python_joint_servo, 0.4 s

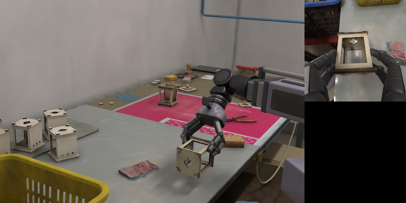R joints -28 20 11 44 -101 -11, 384 364 117, -48 52 -70, 73 68 0, 67, tips 18 -45 146, 18 38 146, -18 39 146, -18 -44 146. Torso joints 669. Camera -641 756 582, 93 -22 -29, -22 -97 3
arm.servo_j([-0.480, 0.020, 0.011, 0.775, -1.760, -0.189])
arm.gripper.move(0.067)
arm.move_thumb(0.018, -0.045, 0.146)
arm.move_index(0.018, 0.038, 0.146)
arm.move_middle(-0.018, 0.039, 0.146)
arm.move_ring(-0.018, -0.044, 0.146)
torso.move(0.669)

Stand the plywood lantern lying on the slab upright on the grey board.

arm.gripper.move(0.052)
arm.move_thumb(0.018, -0.035, 0.146)
arm.move_index(0.018, 0.022, 0.144)
arm.move_middle(-0.018, 0.024, 0.144)
arm.move_ring(-0.018, -0.025, 0.145)
torso.move(0.671)
